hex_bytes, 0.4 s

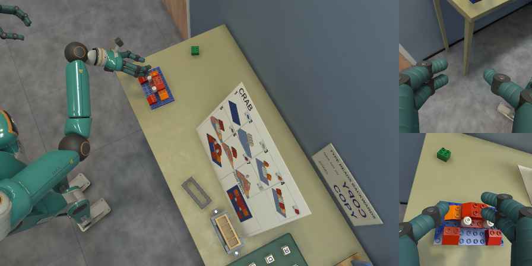R -198 1018 594, 80 58 17, 41 -33 -85, 41, tips 0 -30 145, 12 28 146, -12 28 147. L -631 977 714, 76 64 -15, -20 1 -98, 45, tips 0 32 145, 12 -31 146, -12 -31 147. Base. Camera 1130, 0 95 31, 100 0 0

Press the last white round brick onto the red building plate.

95689E57D8008008007228007CF80180083980080083E801800800800800800800A44800800800800800800800800800800800800
